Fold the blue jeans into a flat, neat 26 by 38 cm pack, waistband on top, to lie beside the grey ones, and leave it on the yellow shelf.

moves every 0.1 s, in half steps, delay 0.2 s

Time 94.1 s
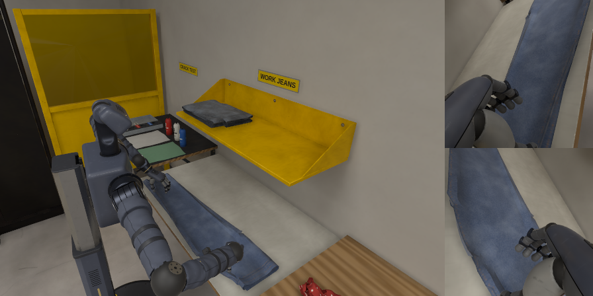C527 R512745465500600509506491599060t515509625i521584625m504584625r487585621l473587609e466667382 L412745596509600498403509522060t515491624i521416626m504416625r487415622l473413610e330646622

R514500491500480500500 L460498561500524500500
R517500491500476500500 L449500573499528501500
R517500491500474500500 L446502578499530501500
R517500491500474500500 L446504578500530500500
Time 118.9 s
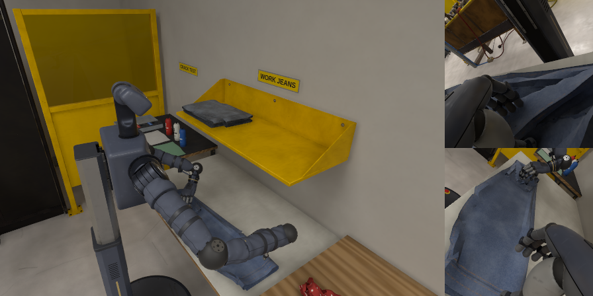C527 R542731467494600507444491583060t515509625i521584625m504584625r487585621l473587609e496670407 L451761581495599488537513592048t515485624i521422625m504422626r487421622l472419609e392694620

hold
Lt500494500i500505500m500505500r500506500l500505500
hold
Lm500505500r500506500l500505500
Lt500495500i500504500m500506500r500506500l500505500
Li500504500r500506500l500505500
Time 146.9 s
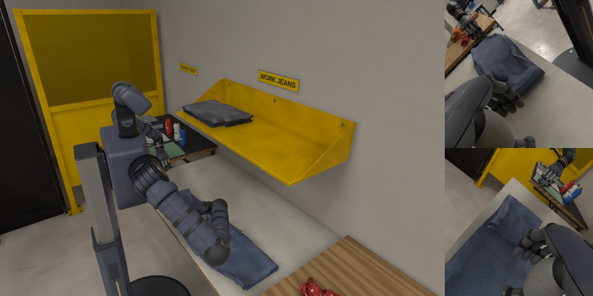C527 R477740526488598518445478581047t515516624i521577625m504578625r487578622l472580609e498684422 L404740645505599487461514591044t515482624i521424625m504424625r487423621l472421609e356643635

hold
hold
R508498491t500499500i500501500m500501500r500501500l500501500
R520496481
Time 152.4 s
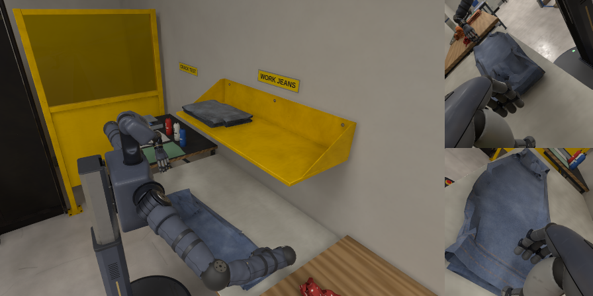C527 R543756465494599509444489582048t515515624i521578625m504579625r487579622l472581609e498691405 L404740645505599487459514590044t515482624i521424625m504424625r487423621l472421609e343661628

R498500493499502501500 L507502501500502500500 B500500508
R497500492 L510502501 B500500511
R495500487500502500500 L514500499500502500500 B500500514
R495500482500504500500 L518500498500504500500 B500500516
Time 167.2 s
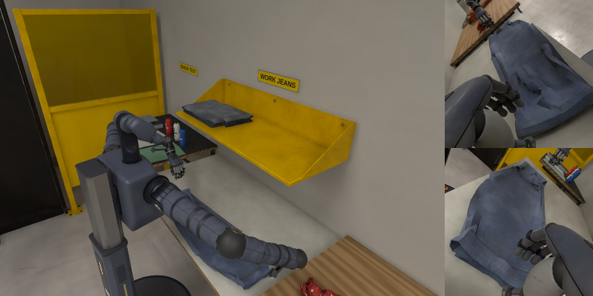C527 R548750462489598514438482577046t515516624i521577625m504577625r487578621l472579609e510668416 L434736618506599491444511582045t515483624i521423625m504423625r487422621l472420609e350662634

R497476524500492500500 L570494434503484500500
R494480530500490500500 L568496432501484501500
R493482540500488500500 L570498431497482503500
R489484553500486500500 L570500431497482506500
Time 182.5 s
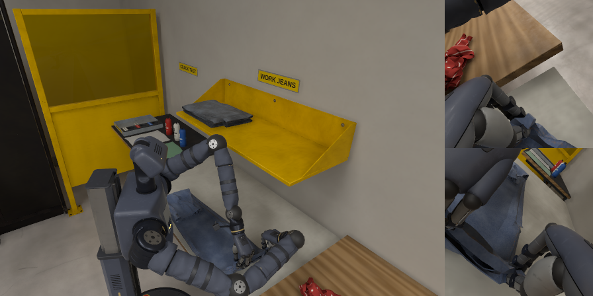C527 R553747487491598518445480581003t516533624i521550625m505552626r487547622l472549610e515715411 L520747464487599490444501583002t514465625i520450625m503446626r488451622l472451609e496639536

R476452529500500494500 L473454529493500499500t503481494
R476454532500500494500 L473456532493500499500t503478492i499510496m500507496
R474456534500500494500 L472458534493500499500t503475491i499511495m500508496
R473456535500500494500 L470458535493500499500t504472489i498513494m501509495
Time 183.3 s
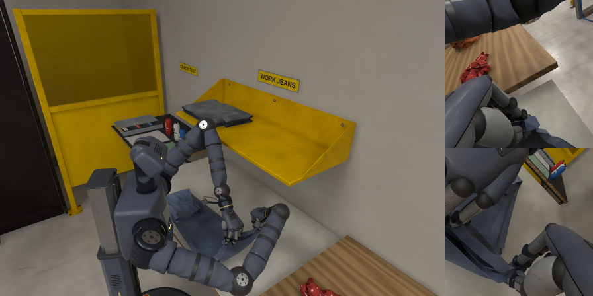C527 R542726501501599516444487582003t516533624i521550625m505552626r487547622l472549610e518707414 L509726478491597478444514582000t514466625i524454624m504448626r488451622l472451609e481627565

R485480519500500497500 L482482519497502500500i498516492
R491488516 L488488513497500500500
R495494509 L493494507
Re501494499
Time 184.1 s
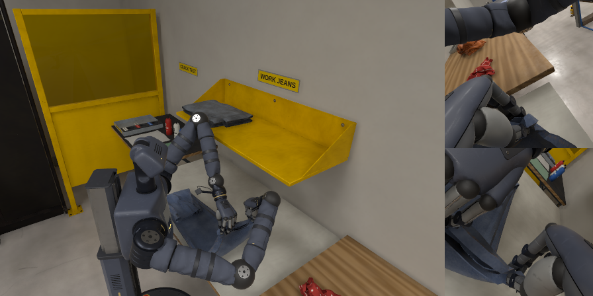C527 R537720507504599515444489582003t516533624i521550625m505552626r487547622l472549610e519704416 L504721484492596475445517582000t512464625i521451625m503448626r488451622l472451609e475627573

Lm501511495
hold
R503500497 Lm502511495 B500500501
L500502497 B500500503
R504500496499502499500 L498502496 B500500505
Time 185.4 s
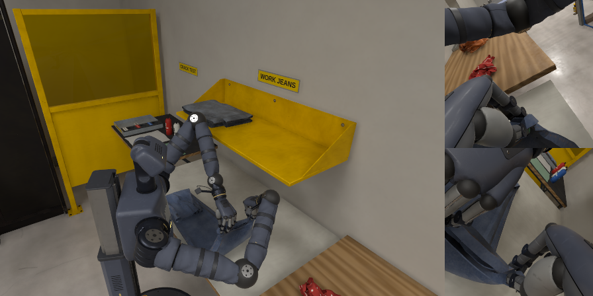C527 R536720509504599516442489581003t516533624i521550625m505552626r487547622l472549610e522705418 L504721486493597475443517580000t513464625i522452625m504448626r487451622l472450610e472627574

R510500468500508500500 L500502476500508500500 B499500521
R510500466500508500500 L502500474500508500500 B500500523
R510500466500508500500 L502500474499506501500 B500500523
R511500464500508500500 L502500474499508501500 B500500523
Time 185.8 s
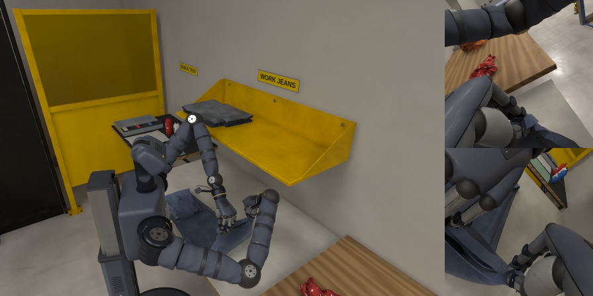C527 R536720511504599516441489580003t516533624i521550625m505552626r487547622l472549610e525706419 L504721487493597475442517580000t513464625i522452625m504448626r487451622l472450609e469628575

R513500460500510500500 L500500470500510500500 B500500524
R511500461500510500500 L500500470500508500500 B500500524
R511500461500510500500e493496458 L502500472500508500500 B499500524
R513500460500510500500 L500500470500510500500 B499500523
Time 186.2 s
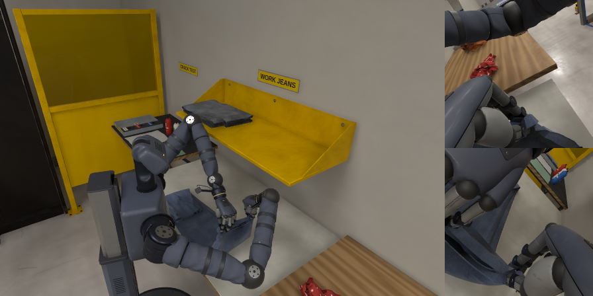C527 R536720511503599516441489580003t516533624i521550625m505552626r487547622l472549610e528707419 L504721488493596475442517580000t513464625i522452625m504448626r487451622l472450609e466630575

R511500459499508499500 L500500470500510500500 B500500523
R511500461500508500500 L502500472500508500500 B500500523
R513500463500510500500 L503500473500508500500 B500500521
R511500461500510500500 L500500473500508500500 B500500520
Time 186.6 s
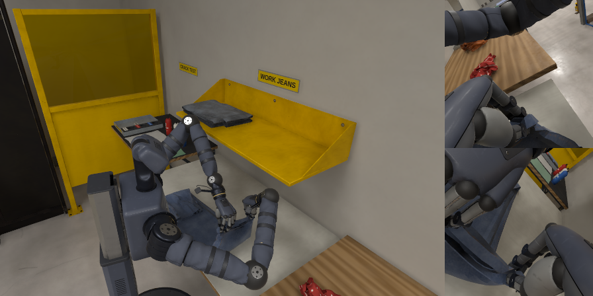C527 R535720511504599515441490580003t516533624i521550625m505552626r487547622l472549610e530707418 L503721488493597475442517580000t513464625i522452625m504448626r487451622l472451609e464631575

R510500463500508500500 L500500473500508500500 B500500519
R510500466500508500500 L502500474500508500500 B499500518
R510500468500508500500 L500500476500508500500 B500500516
R509500470500506500500 L501498479500506500500 B500500514
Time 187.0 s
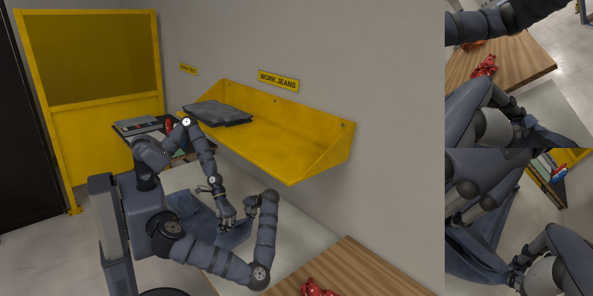C527 R536720511503599516441489580003t516533624i521550625m505552626r487547622l472549610e532707417 L504721487493597475442516580000t513464625i522452625m504448626r487451622l472450609e462632575

R509500473500506500500 L501500482499506501500 B500500511
R510500474500506500500 L501500482499506501500 B500500510
R508500477500506500500 L499500483500504500500 B500500508
R506500484 L498498487500504500500 B499500506
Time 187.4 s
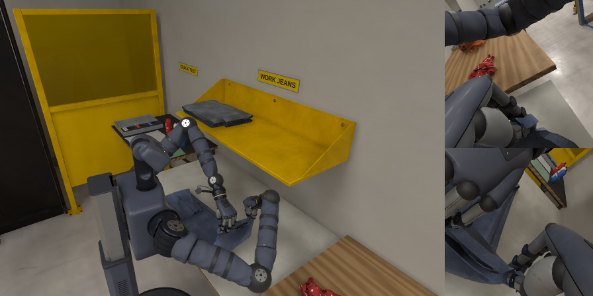C527 R536720509504599516442489581003t516533624i521550625m505552626r487547622l472549610e533707415 L504721486492596475443517580000t513464625i522452625m504448626r487451622l472450609e461634574

R505500486499504499500 L498498490
R504500490 L498500493500502500500
R504500493500502500500 L500500494
R505500494 L501500496
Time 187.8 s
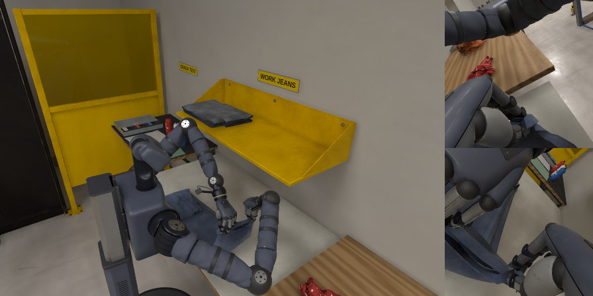C527 R536720507504599515444490582003t516533624i521550625m505552626r487547622l472549610e533707412 L504721485492597475444516581000t513464625i522452625m504448626r487451622l472451609e461635573

R504500496 L498500496500500500500
hold
hold
hold
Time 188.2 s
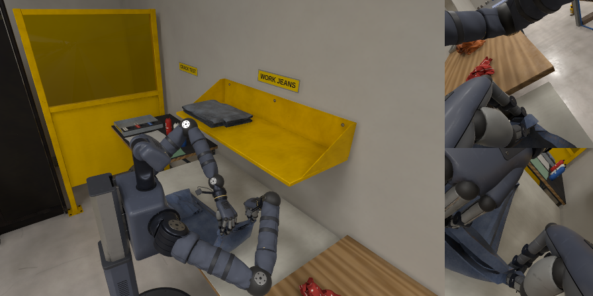C527 R537720506504599515444490582003t516533624i521550625m505552626r487547622l472549610e533707411 L504721484492597475445517582000t513464625i522452625m504448626r487451622l472450609e461635572

R500500500 L500500500
R499498501 L499498501
R496494507 L493494507
R489490515500500497500 L486490515
R483486525498500496500 L481484523
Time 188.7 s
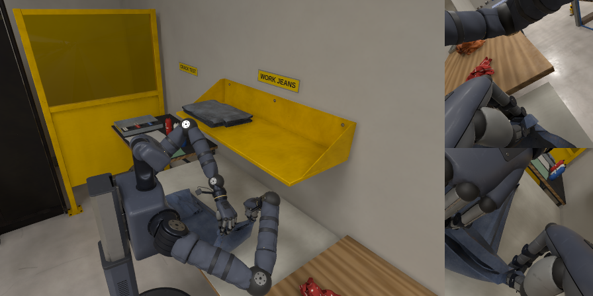C527 R536720507504599515444489582003t516533624i521550625m505552626r487547622l472549610e533706412 L503721484492597475445516582000t513464625i522452625m504448626r487451622l472451609e461634573

R477480533497500494500 L476478532
R469476542497500494500 L469474539
R465474547498500493500 L464472545
R462474550498500493500 L461472548
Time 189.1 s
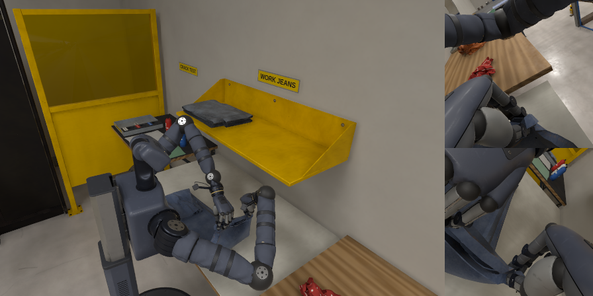C527 R531716513507599514444493583003t516533624i521550625m505552626r487547622l472549610e535705419 L499717491492597475445517582000t513464625i522452625m504448626r487451622l472451609e454632579

R461476551497500492500 L461474548
R461482554497500492500 L461478551500500500500
R461486554498500493500 L461484554
R462492555498500493500 L461490554499500501500
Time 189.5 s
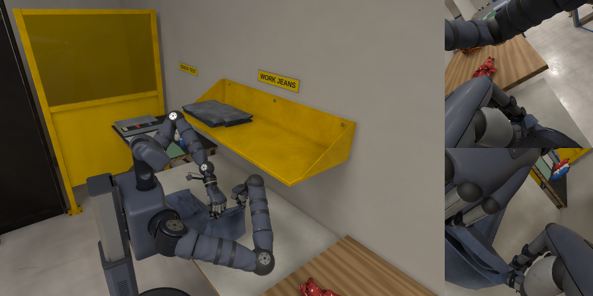C527 R523711524513599511444498583003t516533624i521550625m505552626r487547622l472549610e538701432 L491711502493596475445517581000t513464625i522452625m504448626r487451622l472451609e440630589

R462496555497500494500 L461496554
R462498555496500496500 L460498553499500499500
R462500555497500497500 L458500554e431526545
R461500557497500497500 L460500555
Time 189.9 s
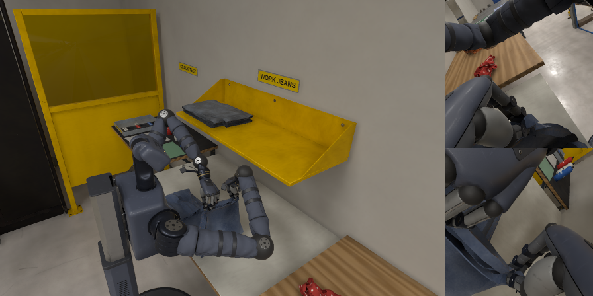C527 R516710535516598509444502583003t516533624i521550625m505552626r487547622l472549610e539699442 L484710512493596474444518581000t513464625i522452625m504448626r487451622l472451610e430631596

R461500557496500496500 L460500555499500501500
R462498555 L460500555
R462498555498500496500e487478559 L460500555500500500500e419544531
R462500555497500497500 L460500553500500500500e419562534
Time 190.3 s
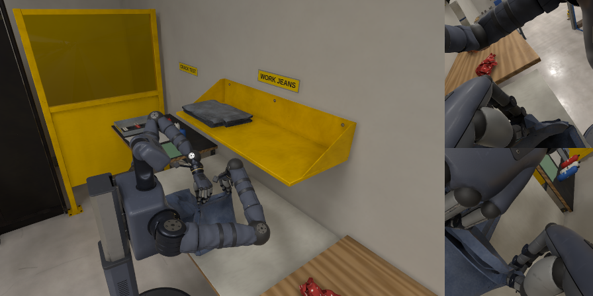C527 R507710548518598506444506582003t516533624i521549625m505552626r487547622l472549610e537695460 L474710525494596472445520581000t513464625i522452625m504448627r487451622l472450610e410639607

R464500554497500497500 L461500554500500500500e421572533
R469500548497500497500 L466500548e432570524
R476500538497500497500 L473502538500500500500e444562516
R484500526 L480502528e462550509
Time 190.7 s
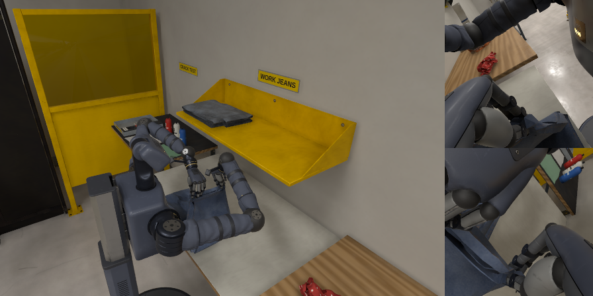C527 R499710560520598503444509582003t516533624i521549625m505552626r487547622l472549610e533691472 L466710536495596471445521581000t513464625i522452625m504448627r487451622l472450610e393654614

R489498517 L485500519e472530504
R495500509 Le487516502
hold
L500500500
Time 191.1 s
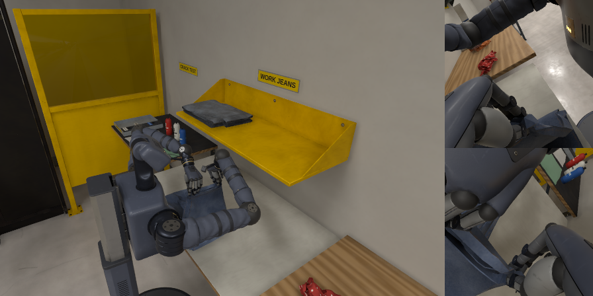C527 R496710564521598502444510582003t516533624i521549625m505552626r487547622l472549610e530689477 L463710541495596471445521581000t513464625i522452625m504448627r487451622l472450610e387662615

hold
hold
hold
hold
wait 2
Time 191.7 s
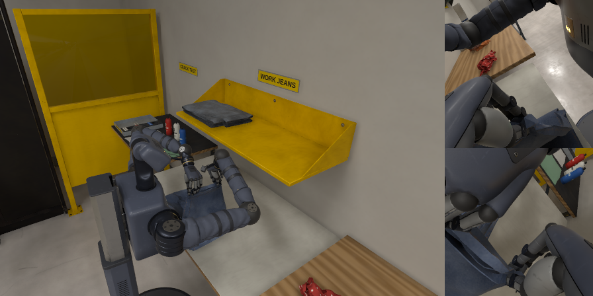C527 R495710564521598502444510582003t516533624i521549625m505552626r487547622l472549610e530689477 L463710541495596472445521581000t513464625i522452625m504448627r487451622l472450610e387662615

R504500498499500499500
hold
B500500501
B500500502
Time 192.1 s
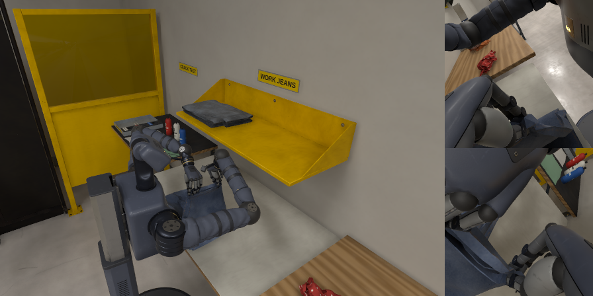C527 R496710564522598502444511582003t516533624i521549625m505552626r487547622l472549610e530689478 L463710541495596472445521581000t513464625i522452625m504448627r487451622l472450610e387662615

R506500497 L501498499 B500500503
R507500495 B500500505
R507500493 L503500497499502501500 B500500507
R507500493500502500500 L504500496 B500500509
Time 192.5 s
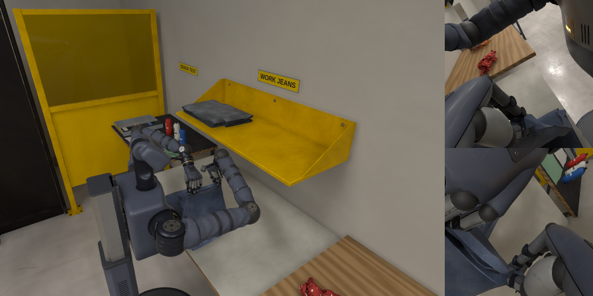C527 R495710564522598502444511582003t516533624i521549625m505552626r487547622l472549610e530689478 L463710541495596472445521581000t513464625i522452625m504448627r487451622l472450610e387662615

R510500493 L504500496500502500500 B500500510
R511500491500504500500 L505500494500502500500 B500500511
R514500488 L508500494501504501500 B500500512
R517500488500504500500 L510498493501504501500 B500500513
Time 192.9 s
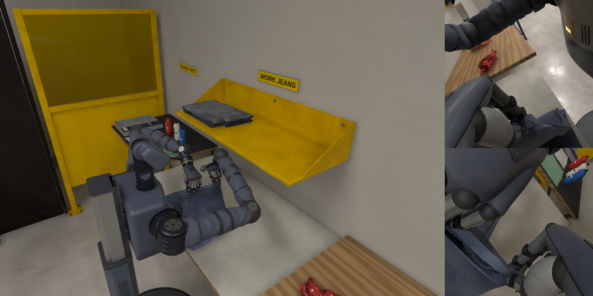C527 R494710565521598502443511581003t516533624i521549625m505552626r487547622l472549610e531689479 L462710542495596471444521580000t513464625i522452625m504448627r487451622l472450610e385661614

R518500487500504500500 L511498491500504500500 B500500514
R518500484500506500500 L511500491500504500500 B500500516
R519500482500506500500 L512500490500506500500 B500500517
R522500482500506500500 L512500490500506500500 B500500518
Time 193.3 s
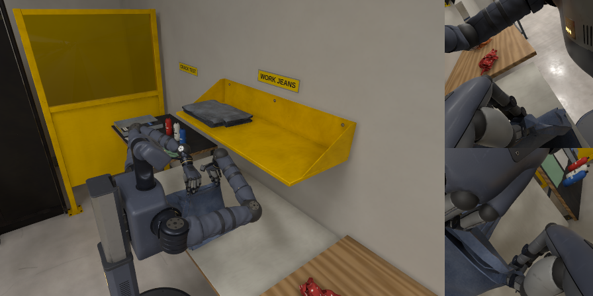C527 R494710566521598502442511581003t516533624i521549625m505552626r487547622l472549610e532690481 L462710542495596471443521580000t513464625i522452625m504448627r487451622l472450610e384658613

R523498481500506500500 L515500490500506500500 B500500519
R525498479500506500500 L517500488500506500500 B500500521
R525500479500508500500 L515500487499506501500 B500500521
R526500478500508500500 L518500487500508500500 B500500522
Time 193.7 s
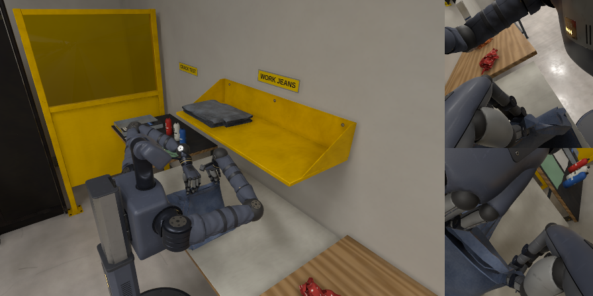C527 R493710567521598503441510580003t516533624i521549625m505552626r487547622l472549610e535690484 L461710543495596471443521579000t513464625i522452625m504448627r487451622l472450610e383655612

R529500475500508500500 L519500485500508500500 B500500522
R530500473500508500500 L519498485500508500500 B500500523
R529500475500510500500 L519500485500508500500 B500500524
R529500475500510500500 L519500485500508500500 B500500525
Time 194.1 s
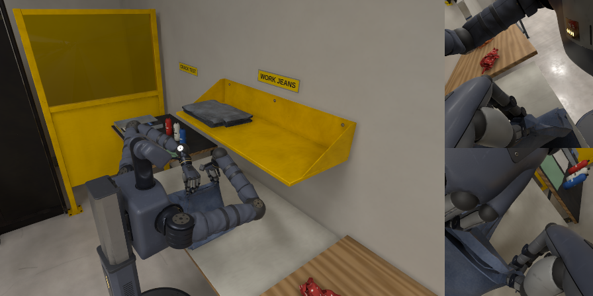C527 R492710567521598503441510580003t516533624i521549625m505552626r487547622l472549610e537691486 L461710543496596471442521579000t513464625i522452625m504448627r487451622l472450610e382653610

R530500473500508500500 L519500485500508500500 B500500524
R533500473499508499500 L521500484500510500500 B500500524
R534500472499510499500 L522500482500510500500 B500500525
R533500473500510500500 L523500484499508501500 B500500525
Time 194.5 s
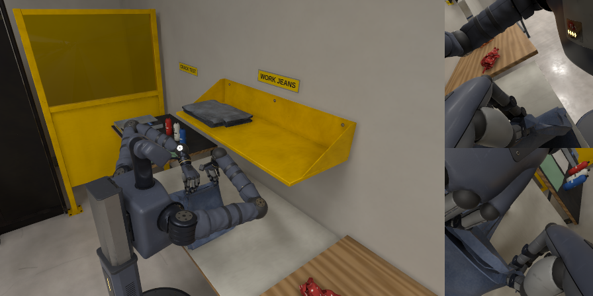C527 R492710567521598504440510579003t516533624i521549625m505552626r487547622l472549610e540692489 L460710543496596471442521578000t513464625i522452625m504448627r487451622l472450610e380651608

R531500472500510500500 L521500484499508501500 B500500525
R531500472500510500500 L521500484500510500500 B500500525
R533500473500510500500 L522498482500510500500 B500500525
R534500472499510499500 L523498484500510500500 B500500524
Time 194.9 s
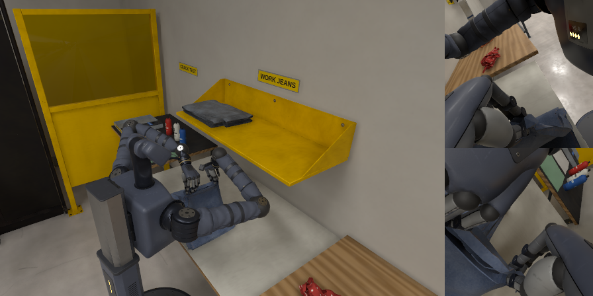C527 R492710568521598504440510579003t516533624i521549625m505552626r487547622l472549610e543693492 L460710543496596471441521578000t513464625i522452625m504448627r487451622l472450610e379650605

R534500472499510499500 L523500484500510500500 B499500523
R533500473500510500500 L521500484500508500500 B499500523
R530500473500510500500 L519500482500508500500 B500500523
R530500473500510500500 L521500484500510500500 B501500522
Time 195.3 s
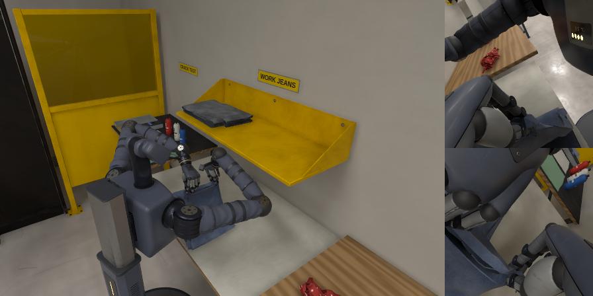C527 R492710568521598503440510579003t516533624i521549625m505552626r487547622l472549610e545693494 L460710543496596471441521578000t513464625i522452625m504448627r487451622l472450610e379650604

R530500476500508500500 L521500486500510500500 B500500520
R530500476499508499500e516494465 L521500486500508500500 B500500520
R529500475499508499500 L518500484500508500500 B500500519
R526498475500508500500 L516500485500508500500 B500500518
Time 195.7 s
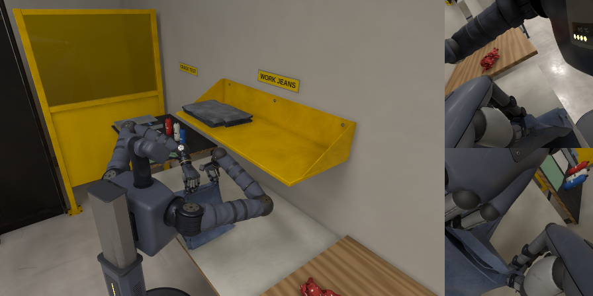C527 R492710568521598504440510580003t516533624i521549625m505552626r487547622l472549610e547693495 L461710543496596471442521579000t513464625i522452625m504448627r487451622l472450610e379650601

R526500478500508500500 L518500487500506500500 B500500517
R525500479499508499500 L518500487500506500500 B500500516
R523500481499506499500 L515500487499506501500 B500500515
R522500482500506500500 L514500488499506501500 B500500513
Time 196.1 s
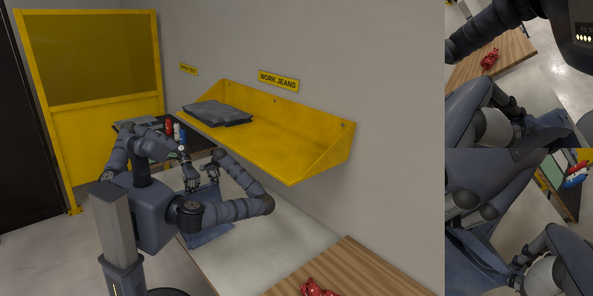C527 R493710567521598503441510580003t516533624i521549625m505552626r487547622l472549610e549693496 L461710543496596471442521579000t513464625i522452625m504448627r487451622l472450610e378650599

R521500484500506500500 L512500490500506500500 B500500512
R519500482500506500500 L512500490500506500500 B500500510
R518500484 L511500491500504500500 B500500509
R515500487499504499500 L510500493500504500500 B500500508
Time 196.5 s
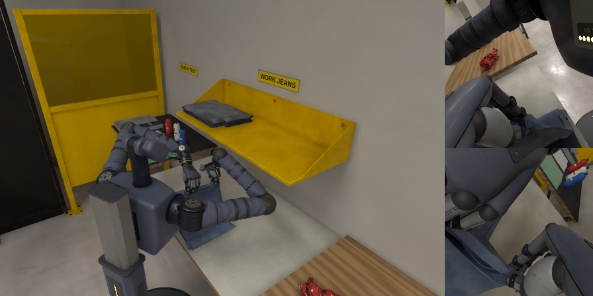C527 R493710567521598503441510580003t516533624i521549625m505552626r487547622l472549610e550693497 L461710542495596471443521579000t513464625i522452625m504448627r487451622l472450610e379650598

R514500488499504499500 L508500494500504500500 B500500507
R511500491500504500500 L507500493 B500500505
R510500493 L505500494500502500500
R510500493500502500500 L505498494 B500500501
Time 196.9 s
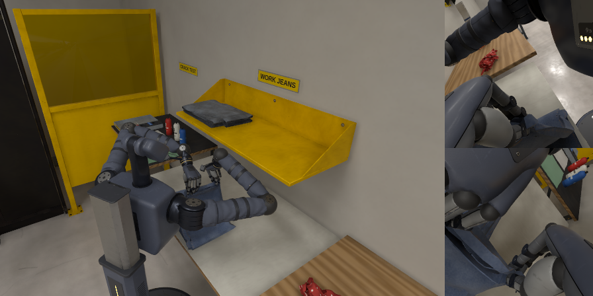C527 R494710566521598503442510581003t516533624i521549625m505552626r487547622l472549610e551693496 L462710542495596471443521580000t513464625i522452625m504448627r487451622l472450610e379651597

R510500493 L504498496500502500500
L503500497
R506498497
L501500499
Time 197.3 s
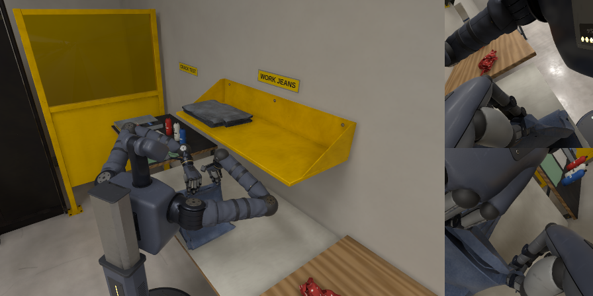C527 R495710565521598503443510581003t516533624i521549625m505552626r487547622l472549610e552693495 L463710541495596471444521580000t513464625i522452625m504448627r487451622l472450610e380651597

hold
hold
R500500500
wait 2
L500500500
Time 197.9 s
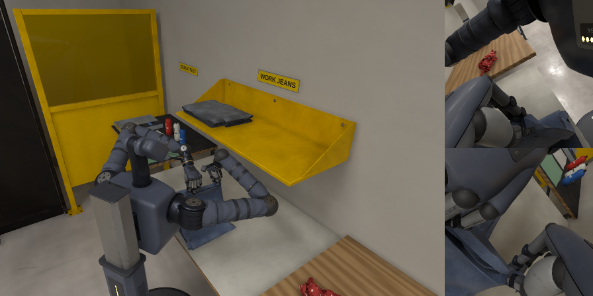C527 R495710565521598503443510581003t516533624i521549625m505552626r487547622l472549610e552693495 L463710541495596471444521580000t513464625i522452625m504448627r487451622l472450610e381651597

hold
R499500504 L496500504
R493502510 L492502512
R488504519497500500500 L485504522499500499500
R484504529496500499500 L480504530498500496500
